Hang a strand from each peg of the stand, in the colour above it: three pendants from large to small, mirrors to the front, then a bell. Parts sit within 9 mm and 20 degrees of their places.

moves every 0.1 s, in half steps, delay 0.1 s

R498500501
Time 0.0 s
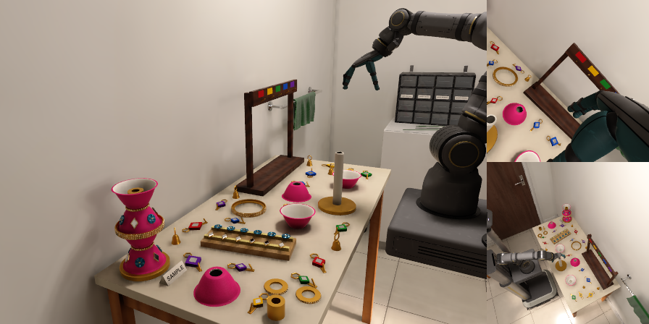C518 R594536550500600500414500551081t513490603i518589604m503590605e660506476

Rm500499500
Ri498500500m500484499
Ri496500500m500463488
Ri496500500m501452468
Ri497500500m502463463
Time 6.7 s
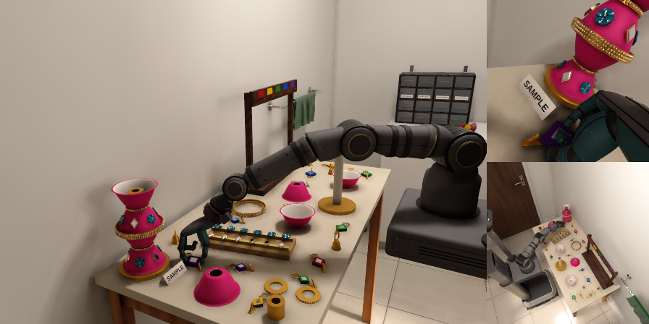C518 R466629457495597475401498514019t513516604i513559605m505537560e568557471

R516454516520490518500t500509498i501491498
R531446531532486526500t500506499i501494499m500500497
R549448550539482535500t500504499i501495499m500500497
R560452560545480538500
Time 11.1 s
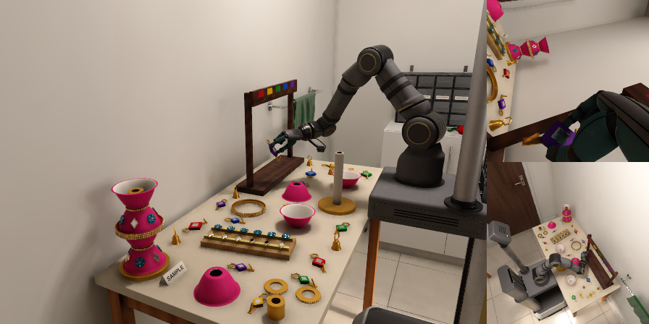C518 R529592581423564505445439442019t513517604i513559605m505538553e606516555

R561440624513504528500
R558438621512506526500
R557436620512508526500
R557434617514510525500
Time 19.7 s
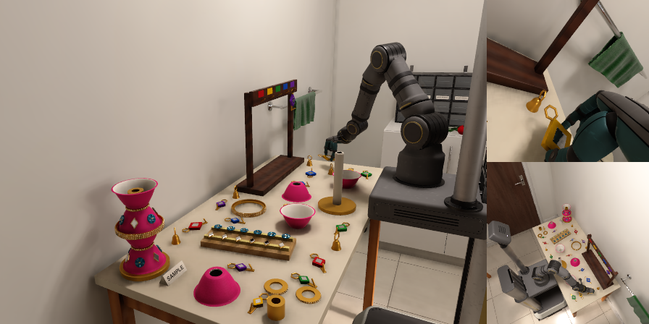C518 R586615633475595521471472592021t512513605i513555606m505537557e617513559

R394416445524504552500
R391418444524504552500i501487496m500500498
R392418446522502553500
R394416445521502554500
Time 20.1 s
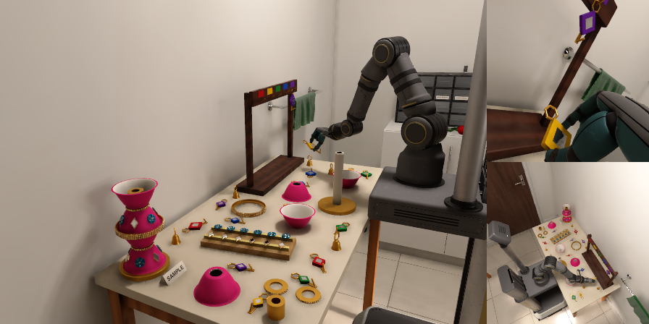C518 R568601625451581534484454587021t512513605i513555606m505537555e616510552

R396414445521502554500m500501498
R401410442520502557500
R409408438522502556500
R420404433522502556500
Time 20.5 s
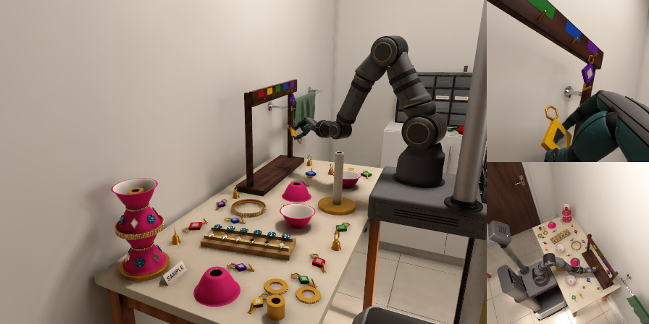C518 R550585615429555543503441581021t513513605i512555606m505538553e613509548

R429402428522500556500
R441400422522498556500
R450402420524498555500
R458418427522498549500
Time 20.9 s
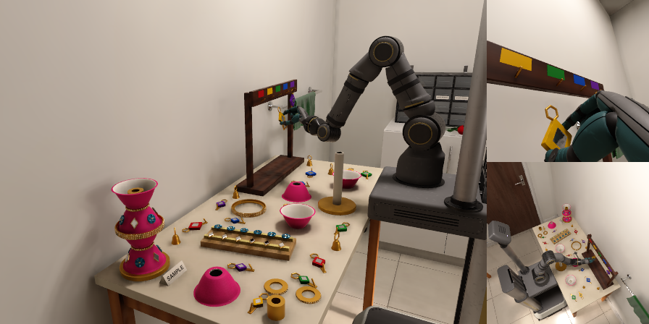C518 R537566602416523549524435572021t513513605i512555606m505538553e610509544

R464440439519498538500
R478468464512498523500
R489486486
hold
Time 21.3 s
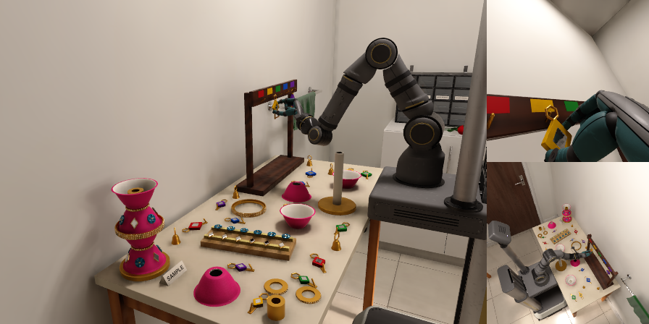C518 R532556592413499549538435566021t513513605i512555606m505538553e606511542

Rt500513498
hold
hold
R500500500
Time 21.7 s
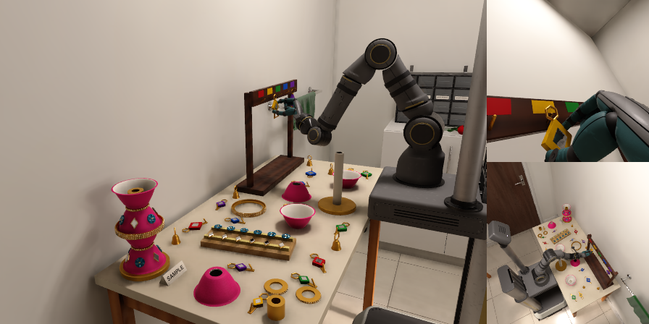C518 R531555592413499549538435566021t512513605i512555606m505538553e605511542

R501498504500498503500
R504494512
R502494516501496502500
R495496516
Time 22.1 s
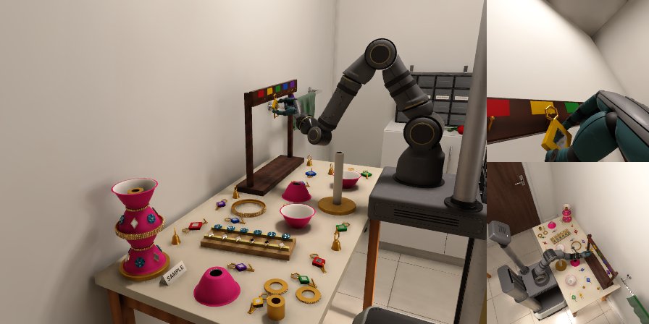C518 R532555593412498548538435566021t512513605i512555606m505538553e605511542

R488502514
R478510514
R480516513
R484516509
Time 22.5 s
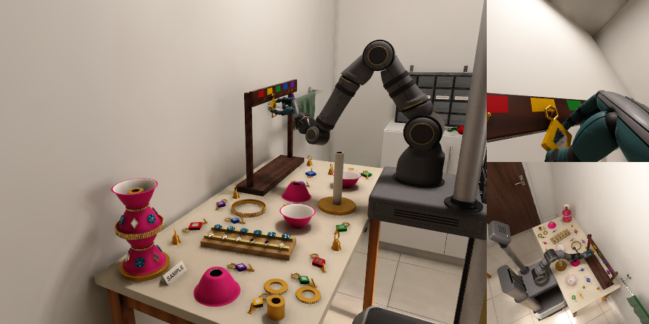C518 R529556595412497547537435566021t512513605i512555606m505538553e603513544

R492512506
R497504502
hold
hold
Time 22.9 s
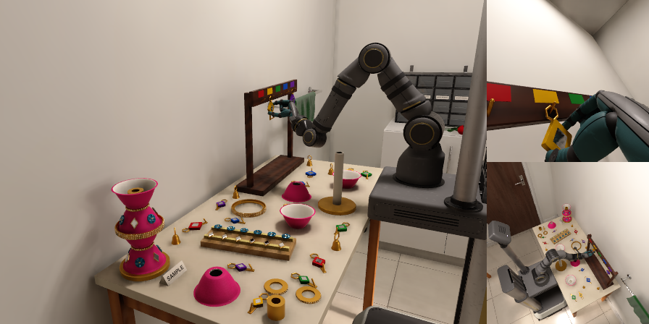C518 R528558596412497547537435566021t512513605i512555606m505538553e602514545

hold
hold
hold
R502500503
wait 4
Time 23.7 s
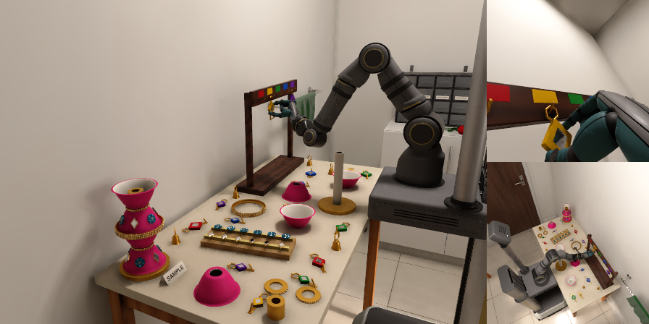C518 R528558596412497547537435566021t512513605i512555606m505538553e602514545

Rt500507499i501493498
R498502501t500501500i500499500
Rt500499500i500501500
Rt500499500i500502500
Rt500498500i500502500
R503498500t500497500i500503500
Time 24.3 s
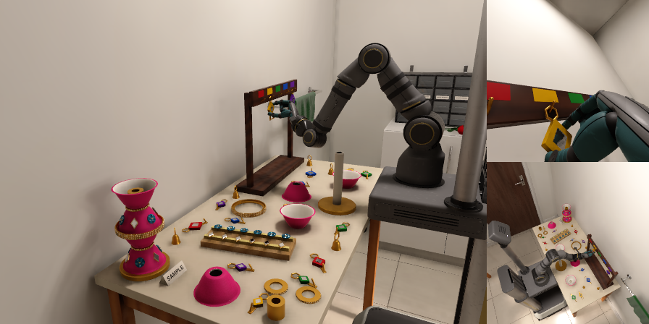C518 R528558596412497547537435566025t512511605i512558606m505538553e602514545

R513494498498502501500t500493500i500511500m500499504
R528490494497504500500t501496500m500498506
R546484491498508497500t501500500i500507499m500498506
R561482492495514494500t501504500i501499499m500500507
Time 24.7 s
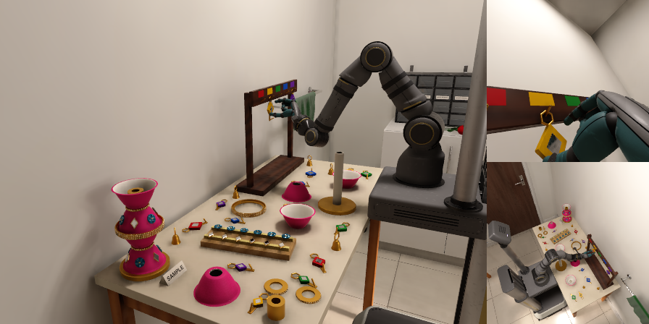C518 R532557595413498549538435566033t512506605i512567606m505536558e604512543

R579488506492528489500t500505500
R592498523485542484500t500505500i500498500
R605518546477558480500t500505500
R610536563472568479500t500503500i500496500m500500499
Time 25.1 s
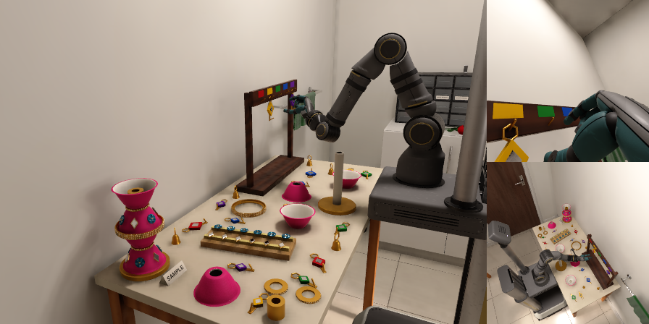C518 R548556599426510567547437561027t512512605i513565605m505537563e613506538

R606560571466576481500t500501500i500499500m500499500
R598578571461580482500t500501500i500501500m500499500
R586600561455580486500i500502500m500500501
R577616550450576493500
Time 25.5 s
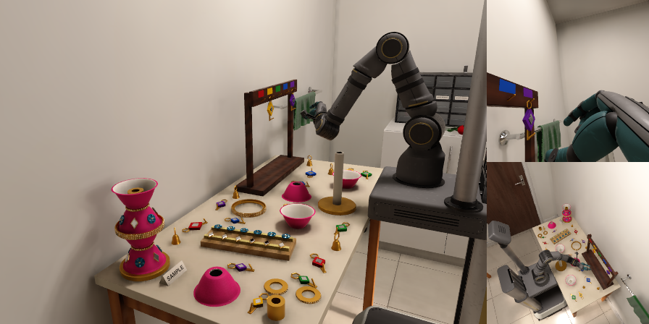C518 R567569611465534587566443549024t513513605i513565605m505536562e611508541

R572626536442570499500
R571628524434564505500
R576622515427556510500
R582612513423550510500
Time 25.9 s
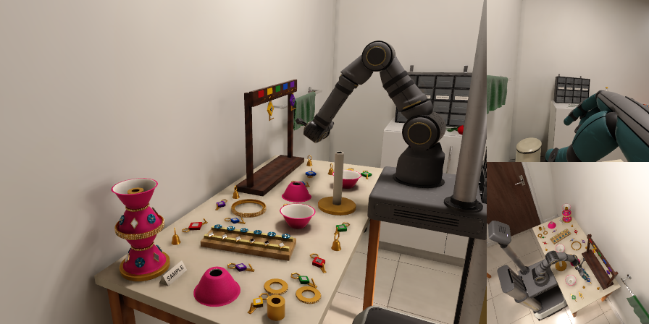C518 R581593616498565576584460537025t513513605i513565605m505536563e605514549

R589600516420542513500
R592588519415534514500
R594578522418526514500
R591570522424520512500
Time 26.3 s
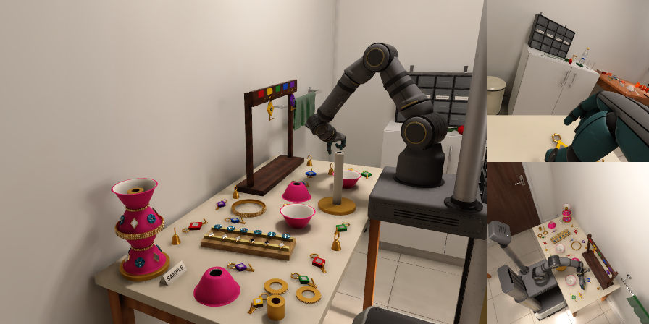C518 R597611618505594535594484530025t513514605i513565605m505536563e612515558

R576560521437514510500
R558550517449510506500
R533532510470504503500
hold
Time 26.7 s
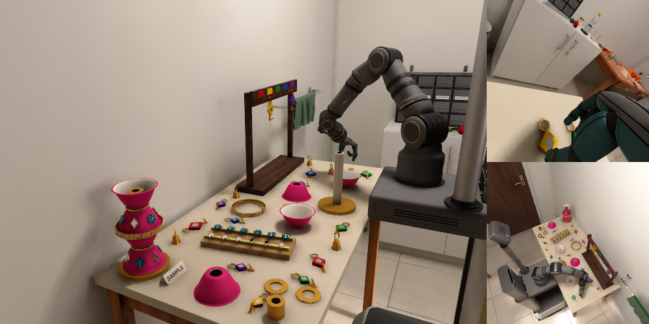C518 R608620620502600504596497526025t513514605i513565605m505536563e617518565

hold
R499498498500500500500
hold
R500502500
R500516497
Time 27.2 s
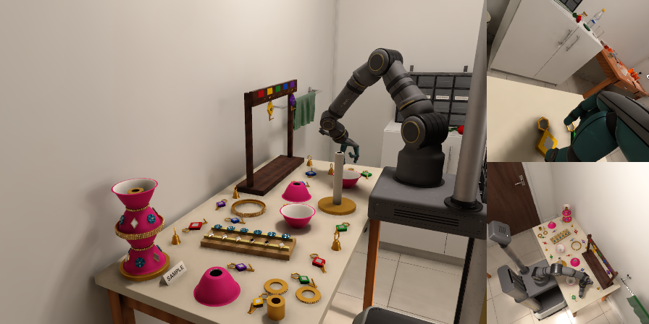C518 R609621620502600501597498526025t513514605i513565605m505536563e618519567

R502530496499502498500
R502538493
R501538494
R499530496
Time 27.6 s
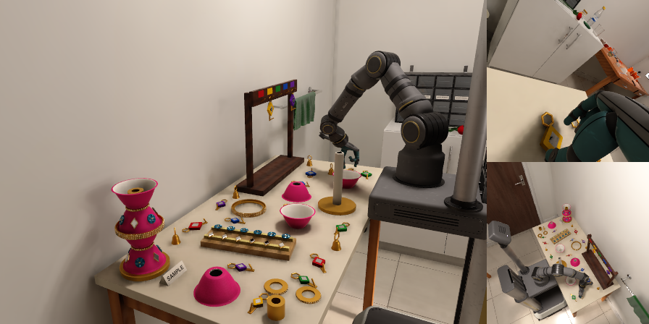C518 R609627619503600500597497525025t513514605i513565605m505536563e616522569

R499520498502500499500t500503500i500497500
R500512500t500505500i500495500
Rt500505500
Rt500505500i500495500
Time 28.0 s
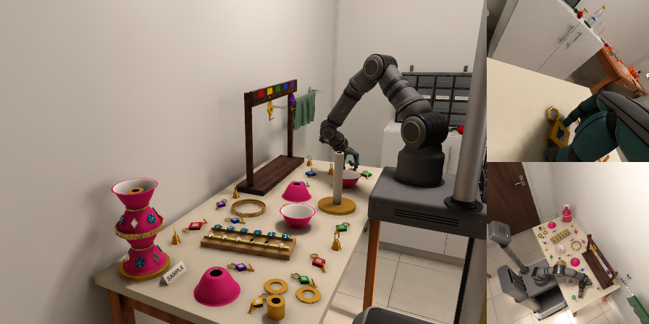C518 R609629619503600501597497525020t513516605i513561605m505536563e615523570

Rt500505500i500495500
Rt500506500i500495500
Rt500506500i500495500
Rt500507499i500495500
Rt500505499i500497499m500500499
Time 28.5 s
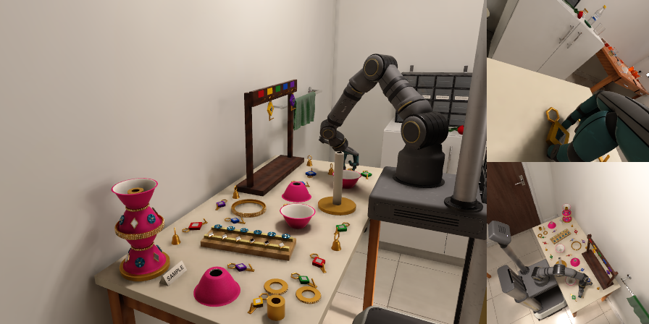C518 R609629619503600501597497525014t512519605i513556606m505536563e615523570

Rt501509498i501493498m500500498
R501500502t501513497i502489497m500500497
R500488500504498495500
R500474500508494491500t501513497i501489497m500500497
R495458504521488484500m500500497
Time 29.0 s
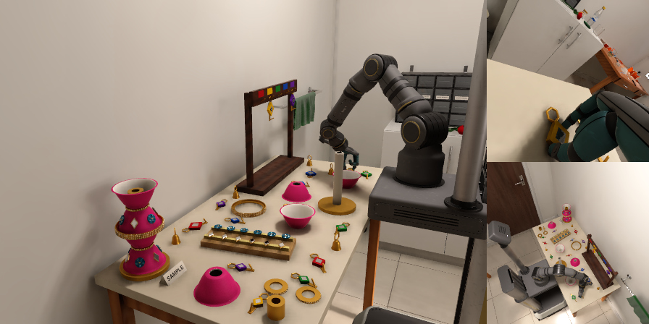C518 R609628619505600503596494526013t513521605i513556605m505537560e615523569

R490452507533480480500
R481452514550470477500m500500497
R470452520565462476500
R455452524574456485500
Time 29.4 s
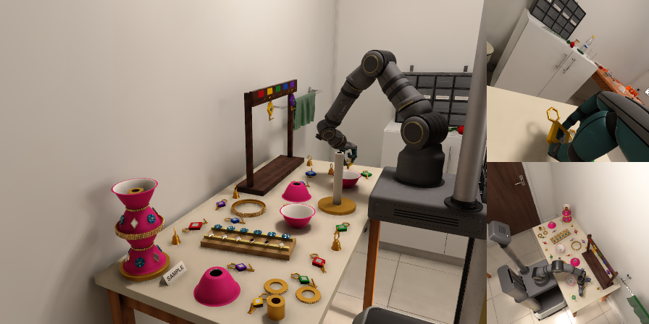C518 R607620621514596525591478535013t513521605i512556605m506537557e611520564

R440454523577454492500m500500498
R423452518577450502500
R408450511574448509500
R392444499572444516500m500501498
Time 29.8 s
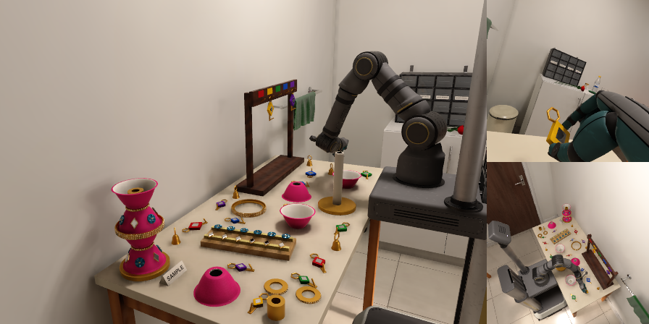C518 R596611626504573568578455544013t513521605i512556605m506537555e603520558

R379440485567440520500e457524482
R374436472562436523500
R374436462559434526500
R377436449552432526500
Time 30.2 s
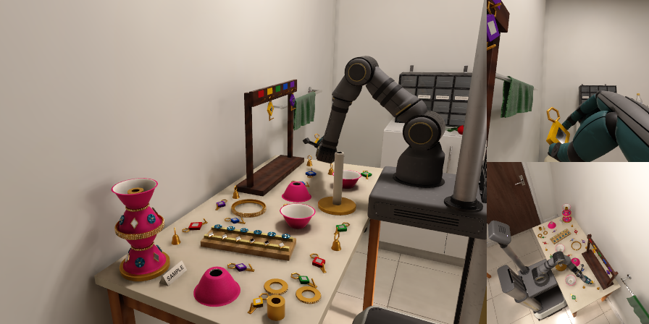C518 R574599624469540586567445550013t513521605i512556605m506538553e595524554

R383434440545434524500
R390432430536438521500
R394432422529442518500
R401430414521446514500
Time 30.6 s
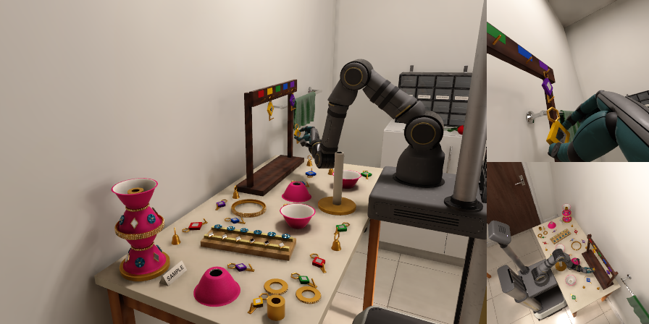C518 R550585610430509571552438559013t513521605i512556605m506538553e590525548

R407434410516452511500
R422448419512462509500
R436466438509472506500
R459482466
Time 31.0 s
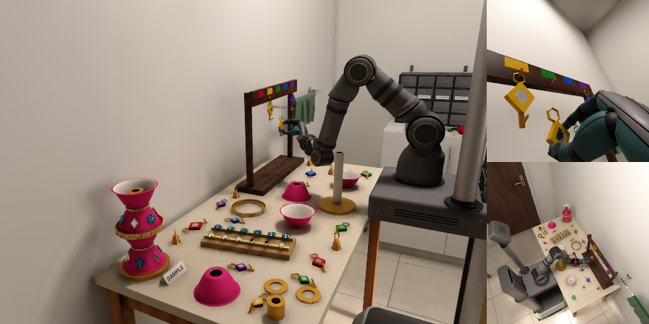C518 R534575595414499551540436566013t513521605i512556605m506538553e590522542

hold
hold
R501500502
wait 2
R495502504500498503500
R489506506501498504500
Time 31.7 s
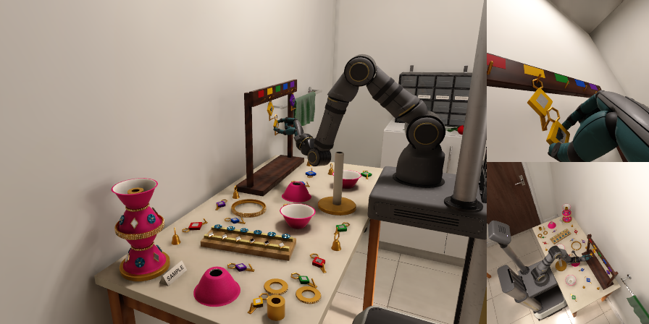C518 R532574593413499549538435566013t513521605i512556605m506538553e590522541

R480512510
R475516514
R477518512
R484514509
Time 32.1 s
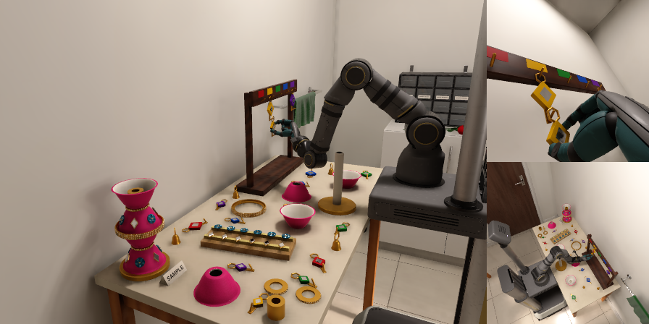C518 R528577595412497548539436566013t513521605i512556605m506538553e587526543

hold
Rt500512497i502488497
hold
hold
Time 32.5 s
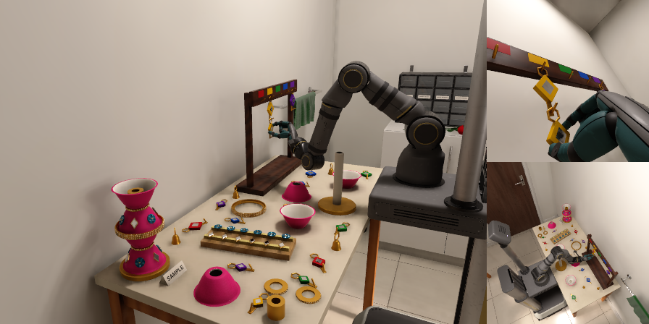C518 R527578595412497548539436566013t512521605i513556605m506538553e587527543

R501502502t500506499i501494499
Rt501500500i499500500
Rt501499500i500501500
R501500502t501498500i500501500
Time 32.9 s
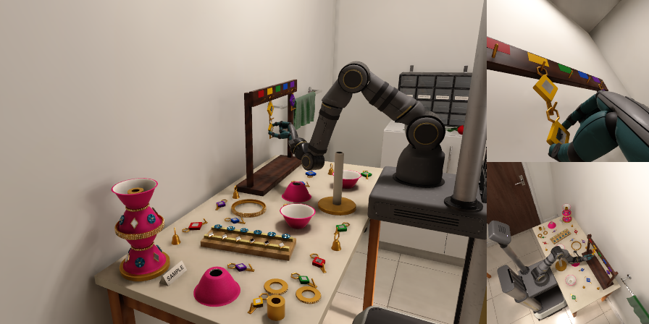C518 R527578595412497548539436566015t512520605i512557606m506538553e586527543

R513498500t500498500i500502500
R526494501500498500500t500497500i500502500
R541490502501492502500t500495500i500506500m500499503
R546490501501482502500t500500499i500502500m500499506
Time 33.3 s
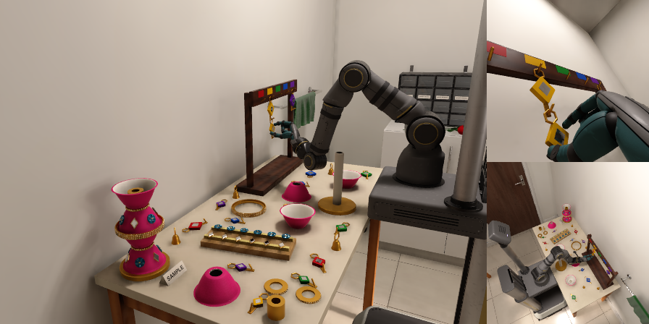C518 R531577595412497547538436567020t512516605i512560606m506537553e588526543

R538492491503468498500t500501500m500499507
R521496474507454492500
R494502452513442478500m500500504
R470510430518434464500m500500502
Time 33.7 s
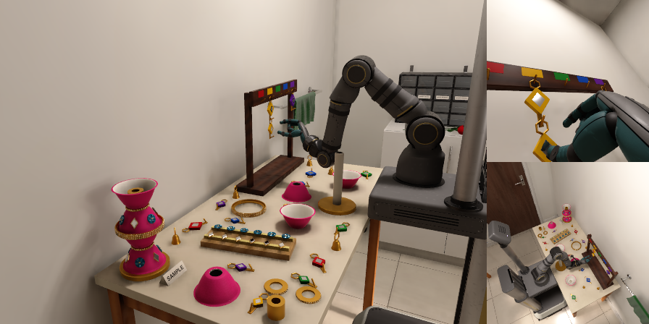C518 R535576591403500524518432571019t513517605i512561606m506536560e591523544

R455520406520434447500m500500502
R448528387522440439500
R447532372522448429500
R445534364521452424500
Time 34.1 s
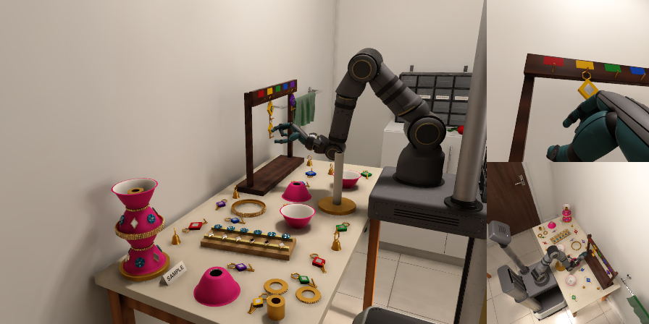C518 R527581574404528493474426562019t513517605i512561606m506536562e593518540

R450536360518456421500
R455538356518458421500
R459538356518460424500
R462540356516462431500
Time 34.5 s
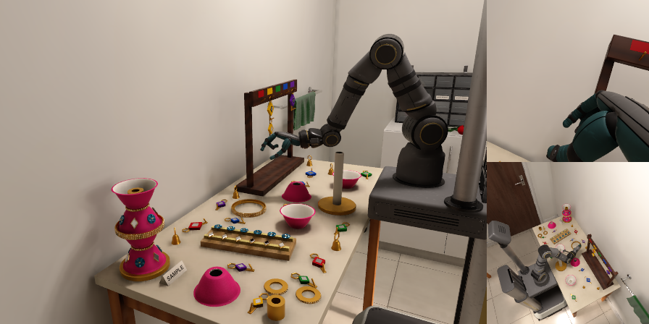C518 R519589548432569476428443541019t513517605i512561606m506536562e605509530

R467540355513466440500
R469542356510470450500
R474544355509474458500
R475544354508476467500
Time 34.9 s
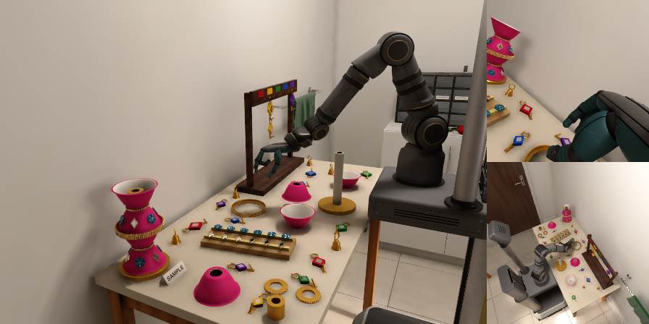C518 R514597522466590471406471520019t513517605i512561606m506536562e608507525

R479546351507478472500
R481544352504480479500
R486544351504482482500
R487542350503484488500
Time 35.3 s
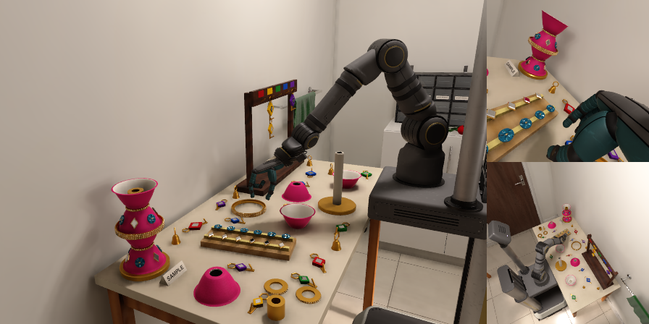C518 R511605496485595472401486506019t513517605i512561606m506536562e601511519

R489540348503488490500
R490538350501490492500
R492534349502490493500
R492532349501492494500
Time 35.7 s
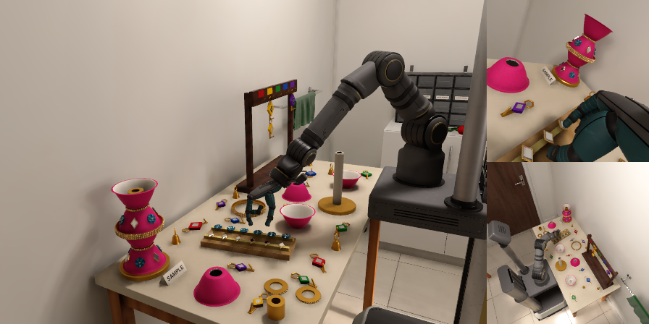C518 R509614465495596473400494497019t513517605i512561606m506536562e593521504

R493530348502492496500e480568430
R496528348500494497500e481576434
R495522346500496497500
R494516352499496498500
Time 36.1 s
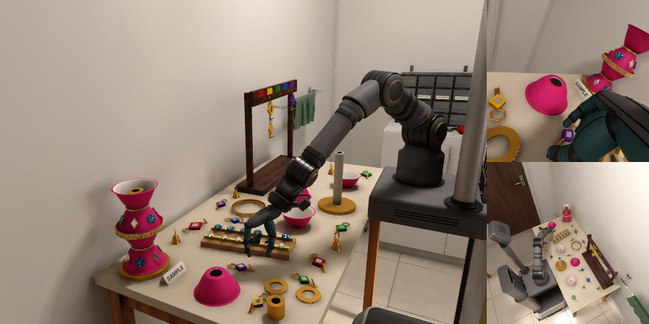C518 R508618441498597474400496493019t513517605i512561606m506536562e591530495

R494510372
R492508403
R494504445
hold
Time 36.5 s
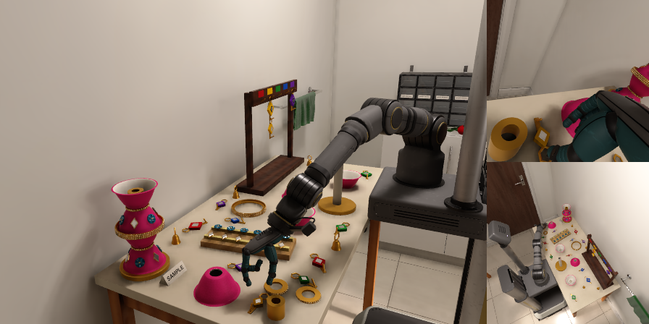C518 R507621419500597474400497492019t513517605i512561606m506536562e588549484

R499498496
R501498502500500500500
hold
R500498503
hold
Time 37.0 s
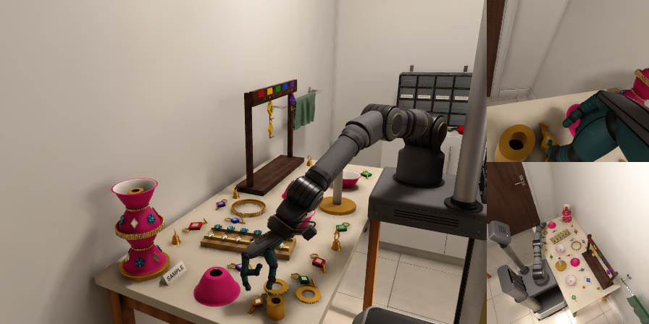C518 R507621418499597474400497492019t513517605i512561606m506536562e588550484

R498500501
R496514498
R496528495
R495536494
R496534495
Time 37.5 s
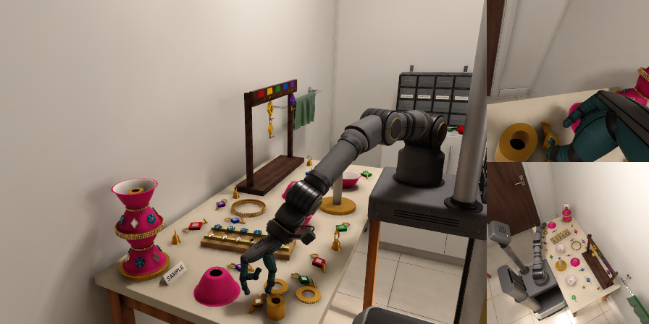C518 R506624417500597475400497492019t513517605i512561606m506536562e588553483

R498526497
R500518500t500504500i500495500
R500510500t500506500i500493500
R500506503i500493500
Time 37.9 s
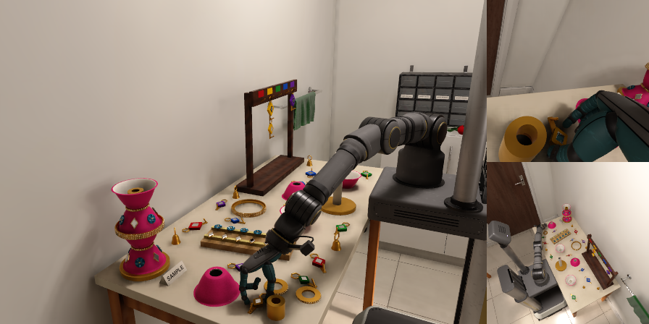C518 R506629416500597474400497492016t513519605i512559606m506536562e587558483

R500502503t500506500i501492500
R500502503t500506500i501492500
Ri501492499
Rt500505498i501495498
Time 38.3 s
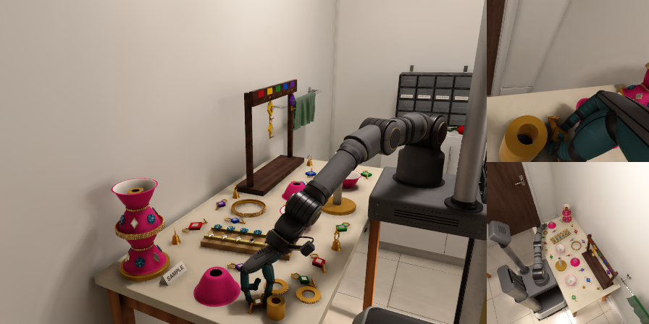C518 R506629416499597474400497492009t513522606i513551607m506536562e587559483

Rt500509497i501492497m500500499
Rt501514496i502489496m500500497
Rt501514496i502489496
R500500503m500500497
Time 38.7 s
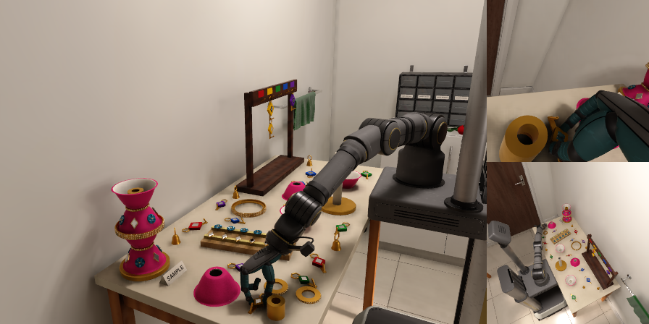C518 R506629416500597474400497492008t513523605i513551606m506536560e587559483

R500486503502496503500m500500497
R501470504508492504500i502488496
R499446518512488506500t500511498i501489497m500500497
R500432540515488506500t500507499i500493498
